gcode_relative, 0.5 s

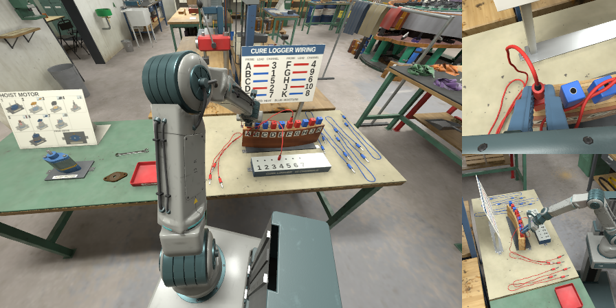R 8 -627 185, 5 -72 -69, -100 -7 0, 12. Base. Head -77 47. Camera -59 72 680, 15 -66 -73, -97 -22 0

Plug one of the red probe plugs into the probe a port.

G91 G1 X0.4 Y-0.8 Z1.0 A0.0 B0.0 C0.0 S22.0
